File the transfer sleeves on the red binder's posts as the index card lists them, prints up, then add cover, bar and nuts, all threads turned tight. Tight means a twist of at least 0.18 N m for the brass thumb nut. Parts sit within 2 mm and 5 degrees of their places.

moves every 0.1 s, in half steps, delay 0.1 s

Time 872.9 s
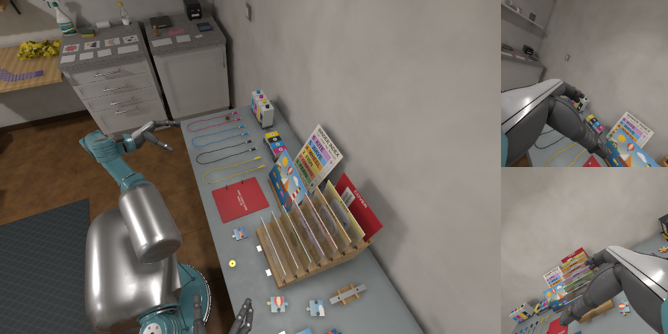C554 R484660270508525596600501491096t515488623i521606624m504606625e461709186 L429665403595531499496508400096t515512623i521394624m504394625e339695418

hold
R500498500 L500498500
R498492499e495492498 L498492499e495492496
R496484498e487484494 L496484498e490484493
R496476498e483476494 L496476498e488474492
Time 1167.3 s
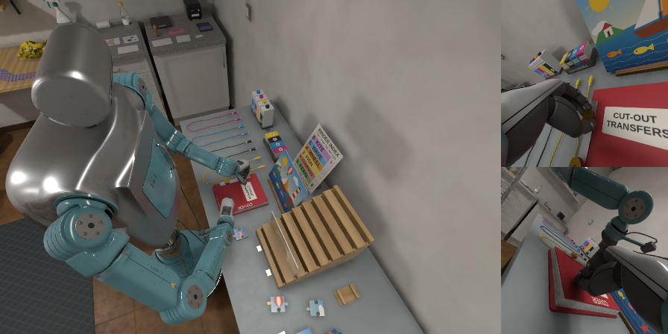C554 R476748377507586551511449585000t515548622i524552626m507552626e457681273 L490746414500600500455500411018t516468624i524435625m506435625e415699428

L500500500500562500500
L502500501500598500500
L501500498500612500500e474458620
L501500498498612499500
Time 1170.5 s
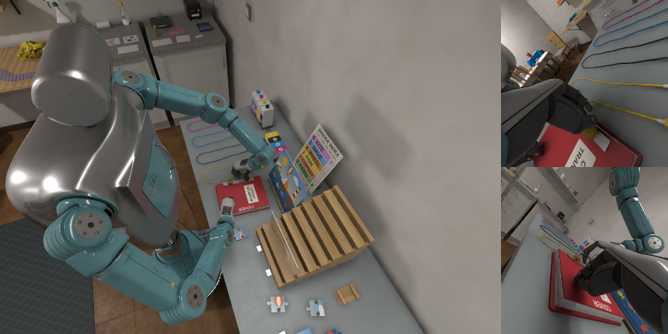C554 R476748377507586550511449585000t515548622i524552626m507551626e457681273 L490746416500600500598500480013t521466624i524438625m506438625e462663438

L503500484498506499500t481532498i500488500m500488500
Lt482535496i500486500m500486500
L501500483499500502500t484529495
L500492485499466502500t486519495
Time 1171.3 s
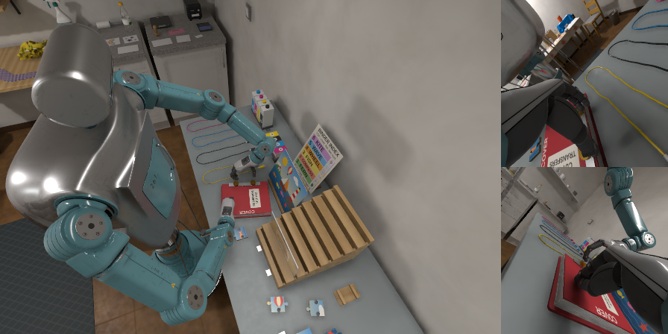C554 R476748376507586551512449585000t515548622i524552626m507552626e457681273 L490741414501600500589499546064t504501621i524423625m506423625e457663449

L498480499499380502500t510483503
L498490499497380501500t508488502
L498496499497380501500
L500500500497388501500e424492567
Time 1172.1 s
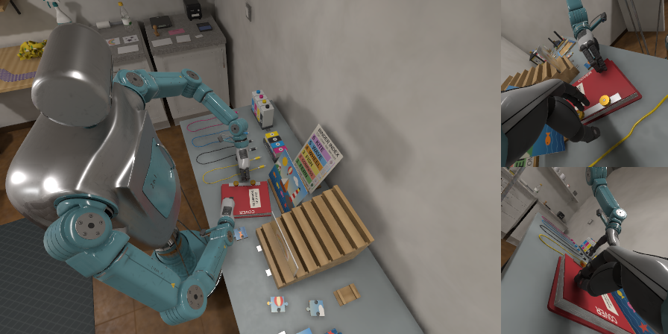C554 R476748376507586550511449585000t515548622i524552626m507552626e457681273 L490739415500600501455499589046t515484625i524423625m506423625e430661476

L500498496496420500500e432552495
L501500498497414501500e421578475
L501500503500408500500
L503502503501396498500
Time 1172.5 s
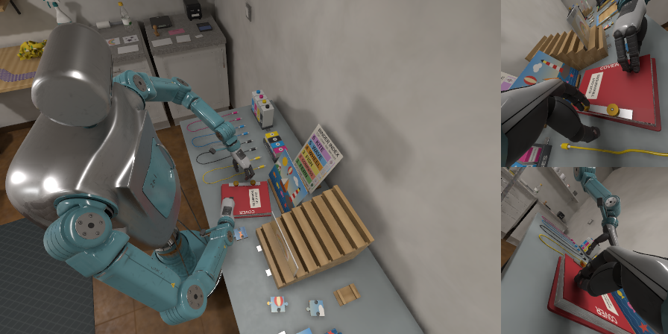C554 R476748376507586550511449585000t515548622i524552626m507552626e457681273 L489738414499600499412499548046t515484625i524423625m506423625e416674473

L505500502501386498500
L503500503500380500500
L501500503502380501500
L500502500502380501500
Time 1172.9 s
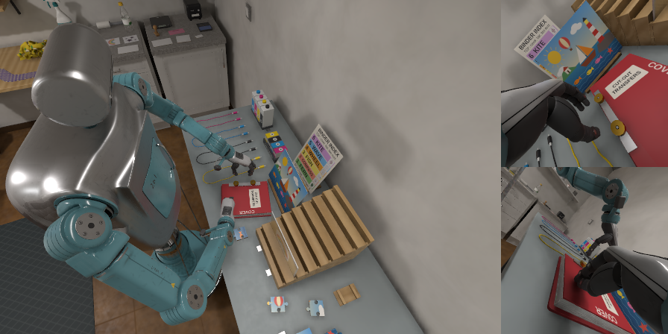C554 R476748376507586550512449585000t515548622i524552626m507552626e457681273 L490738415500600499405500468046t515484625i524423625m506423625e409691453

L500502500502382501500
L499502497501414503500e528528403
L497502497501460503500
hold
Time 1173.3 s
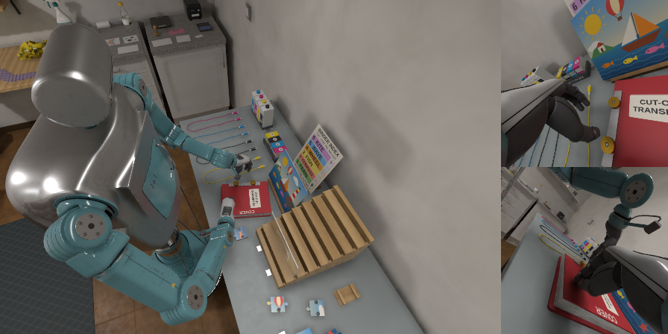C554 R476748376507586551511449585000t515548622i524552626m507552626e457681273 L490738414501600499440500420046t515484625i524423625m506423625e413698434

hold
L503500499
hold
hold
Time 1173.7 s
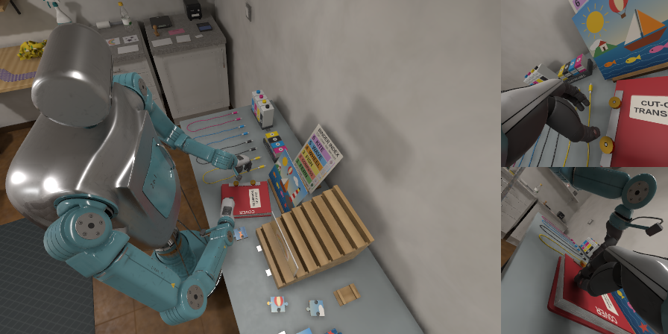C554 R476748376507586550512449585000t515548622i524552626m507552626e457681273 L490738414500600500440500420046t515484625i524423625m506423625e413698434

L522500486
L544502471
L556502464
L552500467
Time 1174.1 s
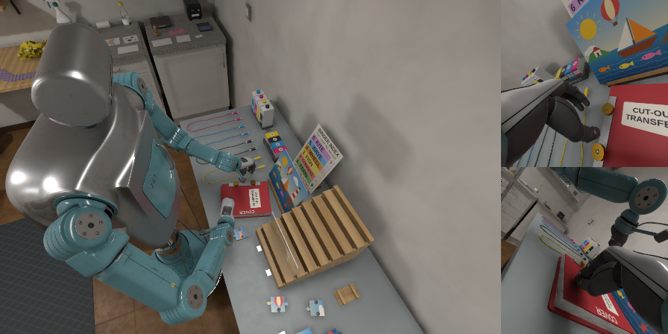C554 R476748376507586551511449585000t515548622i524552626m507552626e457681273 L497738410500600500440500420046t515484625i524423625m506423625e420698428

L534500478
L515500491
L503500497501502498500
L502500501
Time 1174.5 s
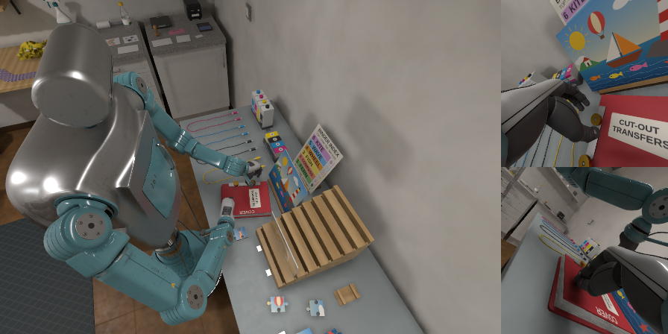C554 R476748376507586551511449585000t515548622i524552626m507552626e457681273 L502738406500600500440500420046t515484625i524423625m506423625e424697425

L500502500500500500500
hold
hold
L501500503
hold
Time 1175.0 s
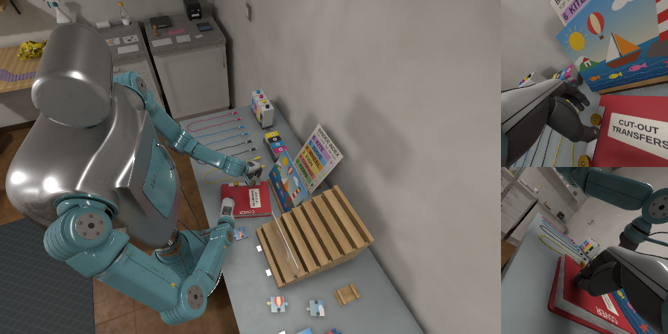C554 R476748376507586551511449585000t515548622i524552626m507552626e457681273 L502738406500600500440500420046t515484625i524423625m506423625e424697425

hold
hold
L499516502t500495500i500505500m500505500
L498532504t500490500i500511500m500511500
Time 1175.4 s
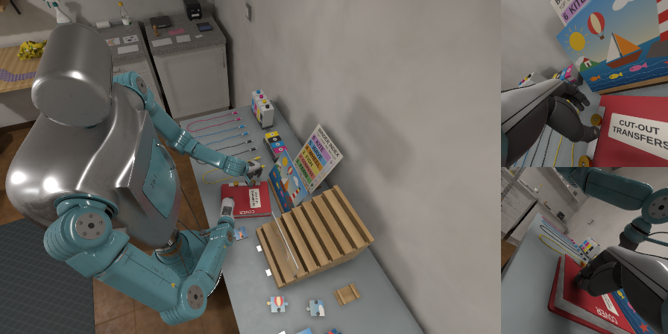C554 R476748376507586551511449585000t515548622i524552626m507552626e457681273 L502739407500600500440500420044t515483625i524424625m506424625e424697425

L498536504t500489500i500512500m500512500
L499530502t500489500i500511500m500511500
L500520500t500495499i499502500m500502500
L500512500t501493498i499503499m500502499
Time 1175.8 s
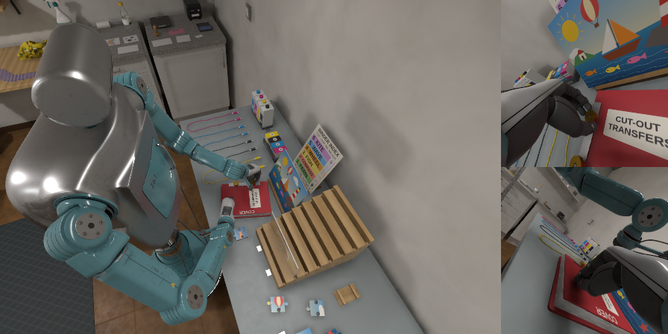C554 R476748376507586551511449585000t515548622i524552626m507552626e457681273 L502745407500600500440500420021t515471625i524435626m506436626e423697425

L499506497499502502500t501493498m500502499
L500504500500504500500t501492498i499507498m500506498
L500502500500502500500t501492498
L497502501500498500500t501491498m500506498
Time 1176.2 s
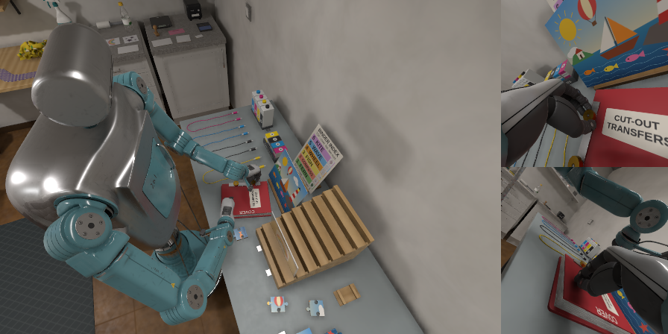C554 R476748376507586550511449585000t515548622i524552626m507552626e457681273 L502746407500600500439500421019t515470624i524435625m506436625e423697425

L489502506t501489497i499507498m500506498
L475502511i499508498e484504517
L467502516t500488497i499510498m500506498
L464502517i498512497
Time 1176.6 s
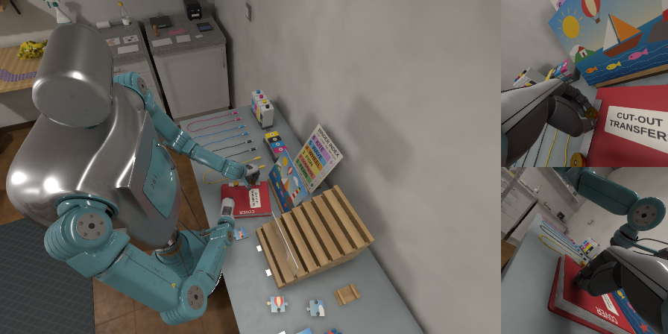C554 R476748376507586551511449585000t515548622i524552626m507552626e457681273 L498746409501600500440501420011t516463622i525433626m506441623e420698428

L465502515t501490497i498512497m500503499
L468500512t501495498m500503499
L471500515t499511503i501495502m500495502
L474500514t499513504m500494503
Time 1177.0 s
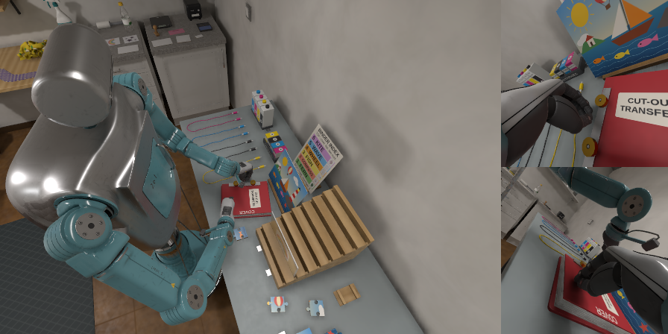C554 R476748376507586551511449585000t515548622i524552626m507552626e457681273 L491746412500600500440500420000t516457621i523443624m506443623e413699431

L484500510
hold
hold
R500500500500500500500
hold
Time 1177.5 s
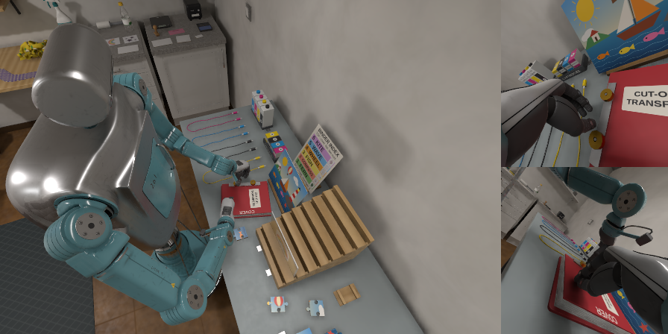C554 R476748376507586551511449585000t515548622i524552626m507552626e457681273 L489746413500600500440500420015t515468624i524439625m506438625e412699432

hold
Rt500501500
Rt500502499i498494497m499495497 L500500500
Rt501503499i498493497 L500498500t500503500i500497500m500497500
Rt500502500i499495498 L500484500t500508500i500491500m500492500
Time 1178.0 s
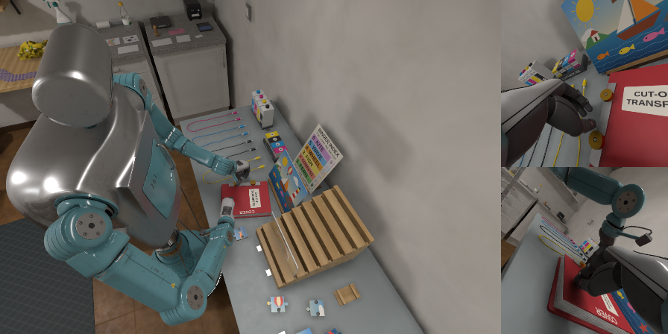C554 R476748376507586551511449585000t515547622i524551626m506551626e457681273 L489746413500600500440500420015t515468624i524438625m506438625e412699432

Rt500497501i500498499m500498499 L503466499t500513500i500486500m500487500
Rt500496501m500499499 L513462495t500513500i500488500m500488500
L525470487
L534482483t500504500i500497500
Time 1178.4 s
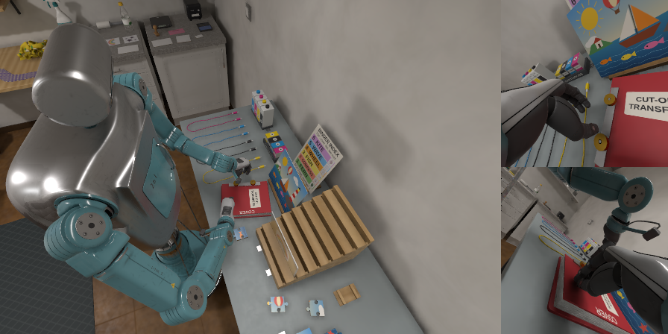C554 R476748376507586551511449585000t515547622i525552626m506551626e457681273 L491740412500600500440500420042t515481624i524425625m506425625e415699431

Rt500496501 L537494482
Ri499498500m499499500 L537500482
L536500483500498500500
Rt500496501 L525500487
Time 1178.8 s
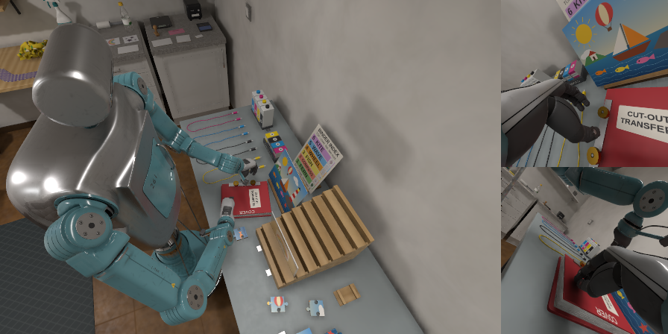C554 R476748377507586551511449585000t515547622i525552626m505551626e457681273 L499738409500600500440500420046t515484624i524423625m506423625e422697426

Rt501505497i498493497m499494497 L512500492
Rt502513493i497489495m499491494
Rt502512495i497490496m500491495
Rt502506498i498494498m501495498
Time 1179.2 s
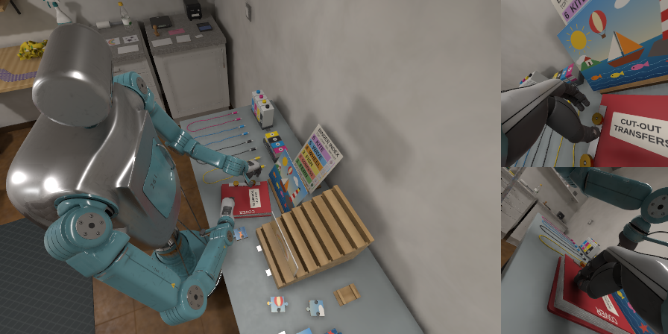C554 R476748376507586551511449585000t515548620i525549625m503548624e457681273 L501738407500600500440500420046t515484624i524423625m506423625e423697425

Rt501500501i498497499m502498500
Rt501498501i498498499m502499500
Rt501499501i498497499
Rt500500501m501498499
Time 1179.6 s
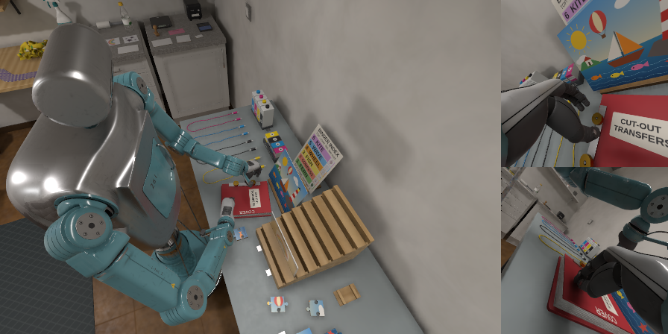C554 R476748376508586551511449585000t515547621i524551626m505549625e457681273 L501738407500600500440500420046t515484624i524423625m506423625e423697425

Rm500499500
Rm500499499 L501502498
Rm500498499
hold
hold
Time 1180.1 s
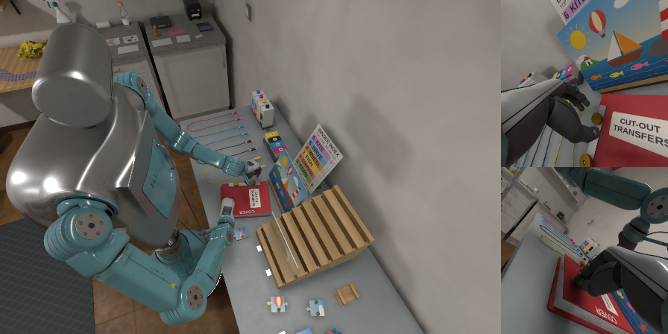C554 R476748376507586551511449585000t516547622i525552626m505549625e457681273 L501738407500600500440500420046t515484624i524423625m506423625e423697425

Ri498495498 L500516500t500494500i500505500m500505500
L500532500t500488500i500510500m500511500
L500536500t500488500i500512500m500512500
L500530500t500489500i500512500m500512500
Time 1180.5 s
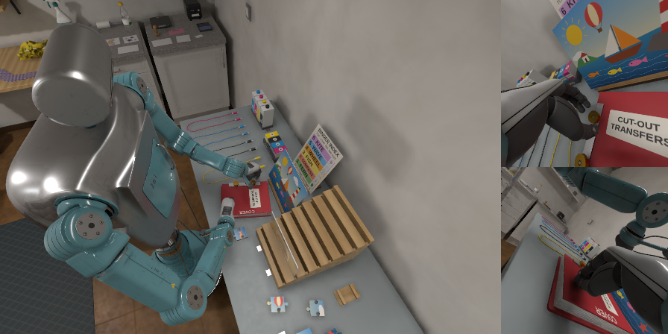C554 R476748376507586551511449585000t515547622i524552626m506549625e457681273 L501743407500600500440500420027t515474624i524432625m506432626e423697424

L500520500t500492500i500505500m500505500
L498514499t500497500i500499500m500499500
L497510497499504502500t500496499i499504499m500503499
Lt502485495i498511497m500510496
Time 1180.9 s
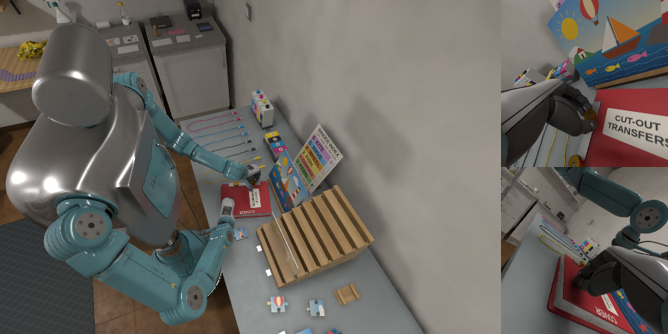C554 R476748376507586551511449585000t515547622i524552626m506549625e457681273 L501746407500600500440500420020t515469625i524433626m506435626e422698424

Lt503475490i497518495m499516494
L499504497498498499500t503473488i497518494m499516493
Lt503472488i497519493
L499502497500502500500e503498508
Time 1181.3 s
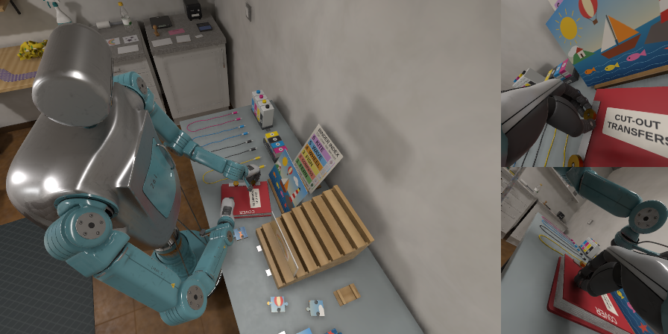C554 R476748376507586551511449585000t515547622i524552626m506549625e457681273 L501746407501600500440500420016t515468624i524435626m505439625e422698424

L499502497499516502500
L499502497499528502500m500513494
L499502497500536500500
L499502497500538500500t503474489i497519494
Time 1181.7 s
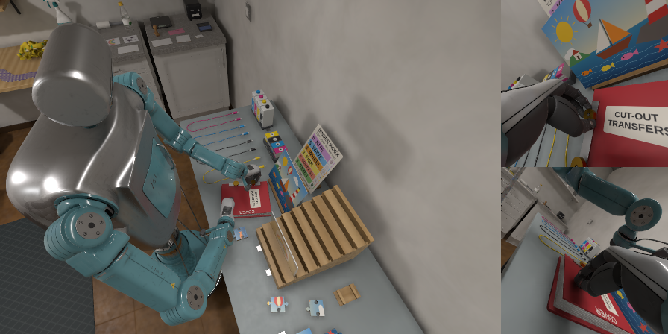C554 R476748376507586551511449585000t515547622i524552626m506549625e457681273 L501746407500600500428501431016t517468624i524435626m505440625e421697430

L499502497499538502500
L500502496497538501500t500474490m501511496
L502502496498540499500t498475490m501510496
L501502494500540500500t497476490m501509496
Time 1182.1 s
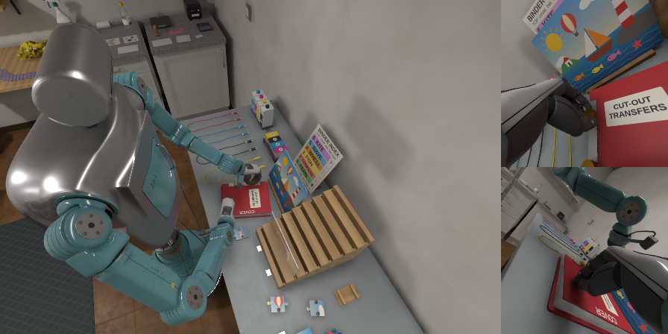C554 R476748376507586551511449585000t515547622i524552626m506549625e457681273 L501746408501600500412501452015t519468624i524435626m506441625e418696438

L501502494499538502500t496476491i498518494m500508496
L501502494497534501500t496478491
L501502494498524499500i497517494
L501502494500514500500t497479492i497516495
